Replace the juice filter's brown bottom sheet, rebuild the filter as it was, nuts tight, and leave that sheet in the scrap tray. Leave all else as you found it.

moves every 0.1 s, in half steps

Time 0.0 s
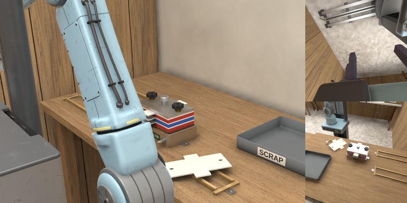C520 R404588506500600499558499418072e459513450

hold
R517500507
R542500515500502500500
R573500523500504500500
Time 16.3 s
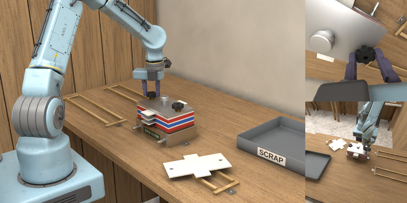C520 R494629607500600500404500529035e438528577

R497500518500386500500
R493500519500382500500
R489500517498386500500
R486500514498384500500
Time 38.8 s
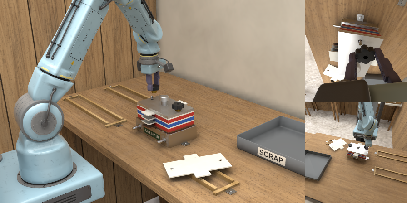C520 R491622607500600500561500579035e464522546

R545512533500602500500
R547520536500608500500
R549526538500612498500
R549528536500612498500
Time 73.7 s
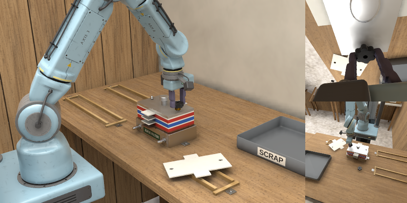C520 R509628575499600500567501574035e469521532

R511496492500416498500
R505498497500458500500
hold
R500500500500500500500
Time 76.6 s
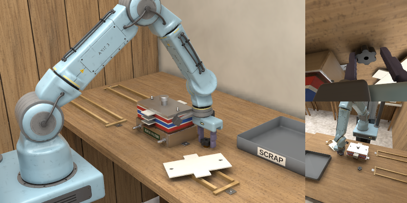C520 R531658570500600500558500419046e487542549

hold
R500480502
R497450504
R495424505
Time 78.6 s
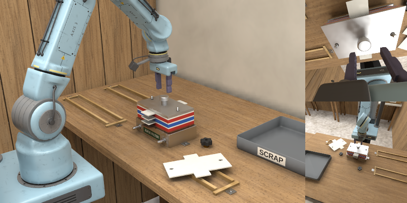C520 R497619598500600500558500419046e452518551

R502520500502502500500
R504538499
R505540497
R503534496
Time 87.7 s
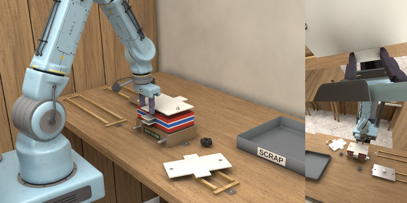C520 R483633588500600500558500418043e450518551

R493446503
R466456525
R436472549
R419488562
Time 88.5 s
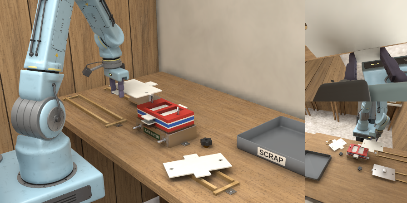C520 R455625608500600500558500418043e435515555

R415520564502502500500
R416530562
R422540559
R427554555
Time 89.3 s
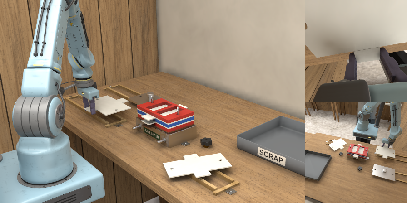C520 R427648628500600500557500418043e425530582

R489566506
R498542500
R500524500
R500510500
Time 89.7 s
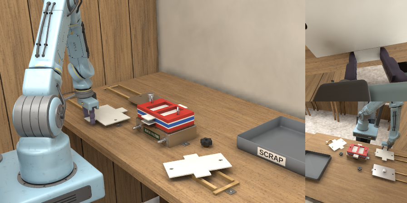C520 R426659629500600500557500418043e425536589

hold
hold
R500500500500500502510
hold
hold
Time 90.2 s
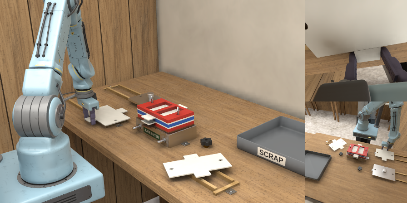C520 R426659629500600500557500418050e425536589

hold
R500496500
R500480502
R502460502
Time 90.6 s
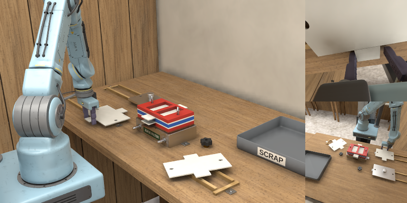C520 R426657629500600500557501418053e425535588

R524446492
R552442478
R574448465
R585454459
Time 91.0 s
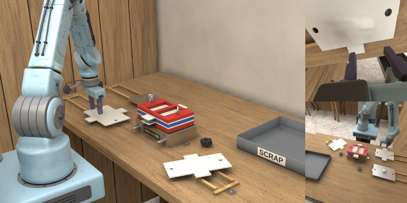C520 R436645625500600500557501418053e430527578

R590462457
R592466458
R594470456
R594472456
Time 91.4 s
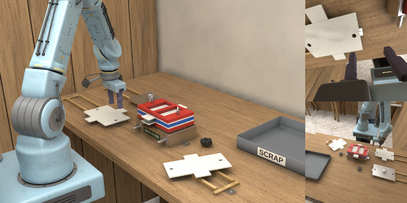C520 R453638617499600501557501418053e440522568

R594474456
R596474456
R594478456498498498500
R596480454
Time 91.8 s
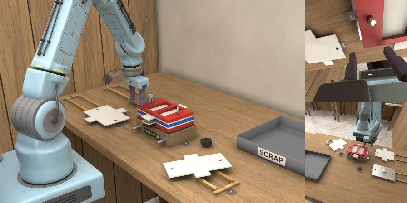C520 R476632607500600500557500418053e449520559

R594484456500500500500
R594488456
R577498463
R552506476
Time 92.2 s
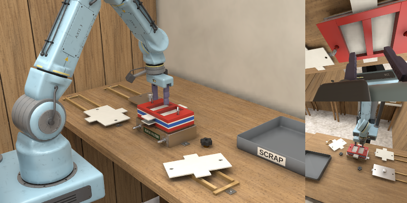C520 R494629598500600500558501418053e457522554

R528508488
hold
hold
hold
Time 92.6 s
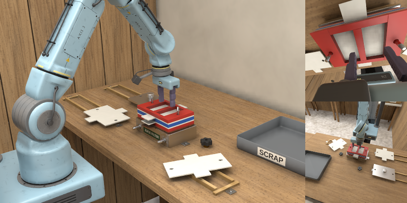C520 R499631596500600500558500418053e459523553

R500520500498500500477
R500538498
R500538498500500500500e521516507
R501526496
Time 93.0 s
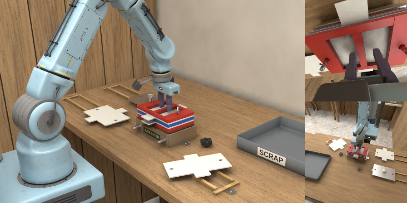C520 R499636596500600499558500418033e462525555

hold
R500504500
R500500500
hold
R500500500500500500470
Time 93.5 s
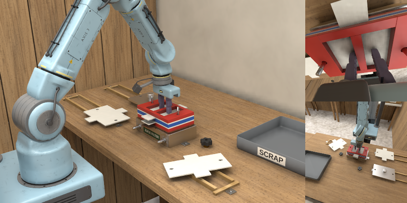C520 R499638596500600500558500418030e463526556

R500500500
hold
hold
hold
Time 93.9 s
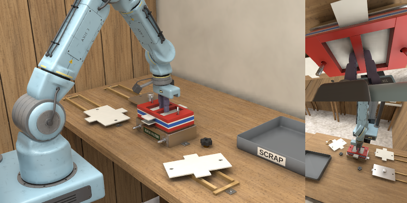C520 R499638596500600500558500418015e463526556

hold
R500496500
R500476500
R500454498
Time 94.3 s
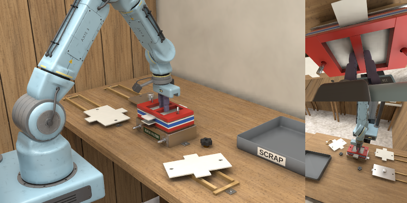C520 R499636596500600500558500418015e462525555

R500436498
R495432505
R466448525
R436470549
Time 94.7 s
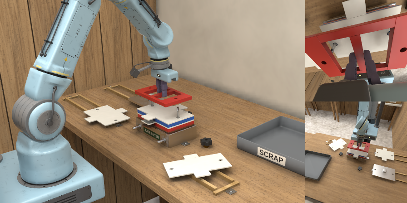C520 R498624596500600500557500418015e455520551

R420486560
R415492564
R413498563
R413504563
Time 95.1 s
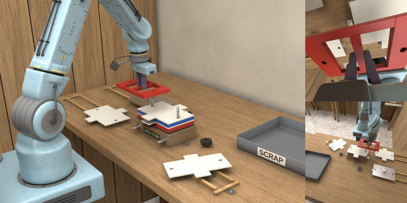C520 R478621611500600500557500418015e447519556

R415512564
R415518564
R420528560
R422538557
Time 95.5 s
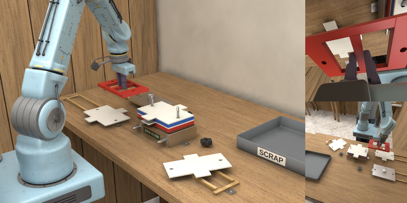C520 R462625623500600500557500418015e441521566

R427552553
R436566549
R448580538
R461590528
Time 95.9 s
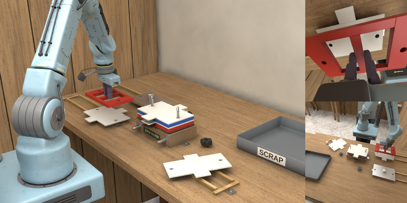C520 R447637634500600499558500418015e437530579

R479580515
R491566507
R498542502
R500524500
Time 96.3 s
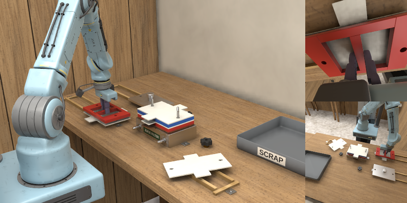C520 R443654637500600500557500418015e437538588

R500510498
hold
R500502500
hold
R500502500500500500529
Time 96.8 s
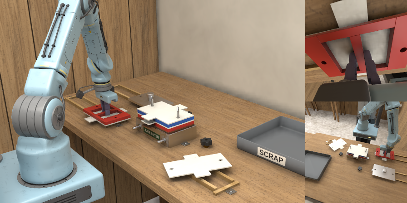C520 R443655637500600500557500418016e437539589

hold
hold
hold
hold
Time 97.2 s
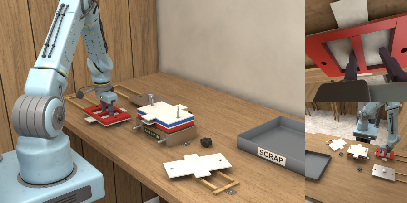C520 R443655637500600500557500418044e437539589

hold
R500498500
R498482502
R500466500
R522458475
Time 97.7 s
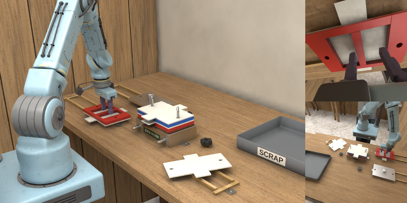C520 R443651636500600500558500418044e437536587

R547462443
R563466423
R565468421
R565470419
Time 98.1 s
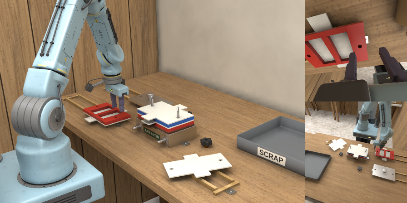C520 R456643620500600500558500418044e443528575

R565470417
R568470415
R567472417
R567474419
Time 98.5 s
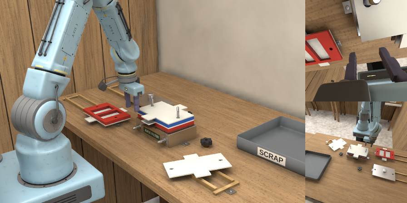C520 R471637602500600500558500418044e449521560

R565476419
R555482432
R540490450
R522496475
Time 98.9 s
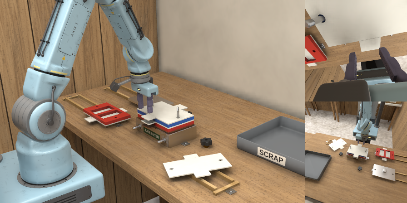C520 R482633589500600500558500418044e452518550

R507500491
R500500500
hold
R500502500500500500512
R500508500
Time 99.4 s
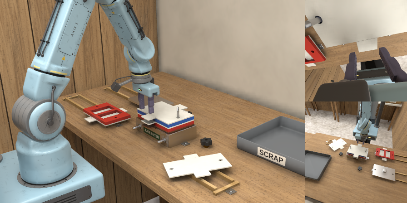C520 R482634589500600500558500418044e452518549

R500518498
R500524498
R503526496
R503526496
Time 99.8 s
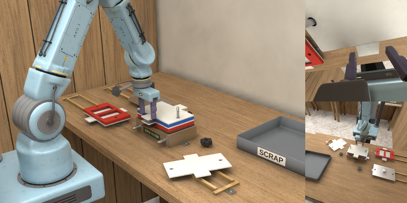C520 R482638588500600500558500418056e455520551

R503526496
R500516500
R500504500
hold
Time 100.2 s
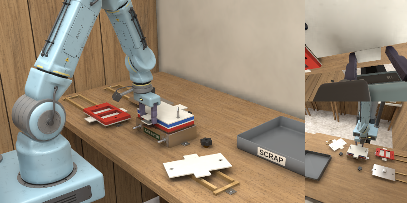C520 R483642588500600500558500418056e457521553

hold
R500500500500500500460
R500500500500500500460
R500500500500500500460
R500500500500500500460
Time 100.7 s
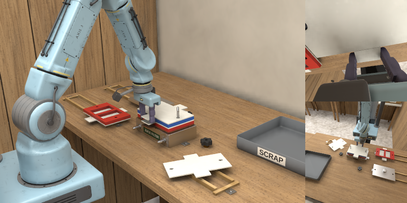C520 R483642588500600500558500418043e457521553

R500500500500500500490
R500500500500500500490
R500496500500500500490
R500476500
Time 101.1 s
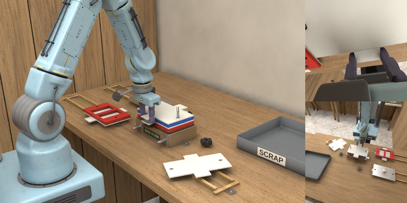C520 R483642588500600500558500418043e457521553

R502452500
R500432500
R495426503
R468442521
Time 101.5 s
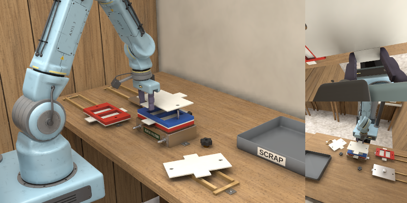C520 R482628588500600500557500418043e450516546

R441464543
R422484559
R418494562
R417504564
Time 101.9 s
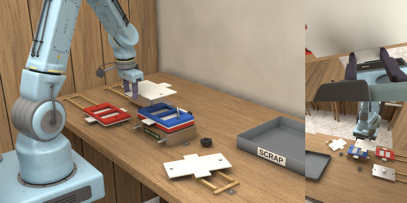C520 R467623599500600500557500418043e441514549

R418510560
R418516560
R418520562e485516546
R422528559
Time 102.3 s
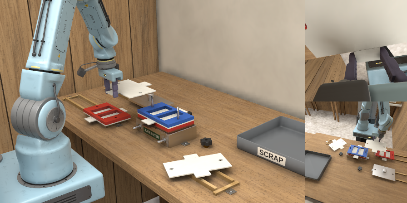C520 R449627612500600499558499418043e437516558

R422534557
R425544555
R431554552
R443568544
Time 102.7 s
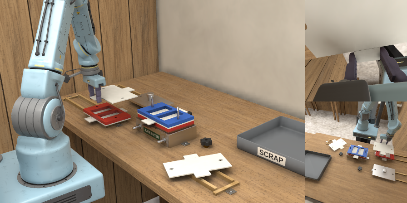C520 R433636624500600499558499418043e432523572

R454576535
R470574522
R486562510
R496540501
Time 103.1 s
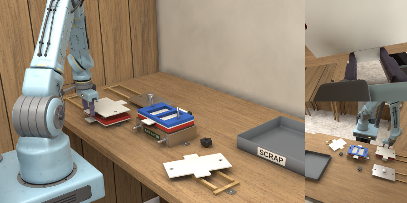C520 R426651629500600500557500418043e429532584

R498524500
R500510500
hold
hold
